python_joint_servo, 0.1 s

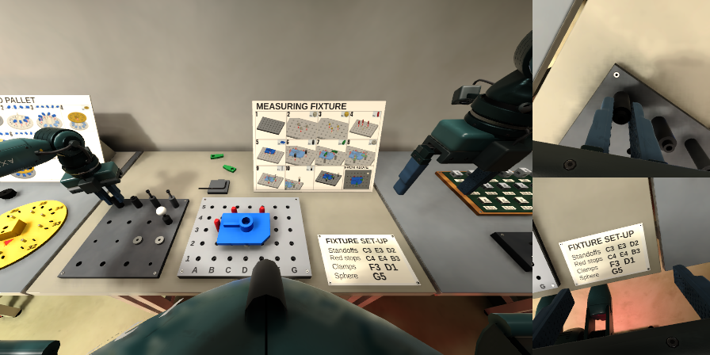R joints 112 75 -88 125 -71 106 -127, 332 -306 242, 0 0 -100, 0 -100 0, 110. L joints 90 71 -102 83 -88 78 -146, 463 472 46, 0 0 -100, 38 -93 0, 18. Torso joints 397. Base. Head 0 44. Camera 111 0 479, 72 0 -69, 0 -100 0
right.servo_j([1.961, 1.303, -1.529, 2.177, -1.244, 1.851, -2.220])
right.gripper.move(0.110)
left.servo_j([1.563, 1.231, -1.776, 1.446, -1.543, 1.357, -2.542])
left.gripper.move(0.018)
torso.move(0.397)
base.move(0.000, 0.000, 0.000)
head.move(0.000, 0.767)

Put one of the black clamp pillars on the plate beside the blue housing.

right.servo_j([1.959, 1.305, -1.531, 2.179, -1.247, 1.848, -2.221])
left.servo_j([1.575, 1.234, -1.780, 1.450, -1.541, 1.365, -2.532])
left.gripper.move(0.000)
torso.move(0.398)
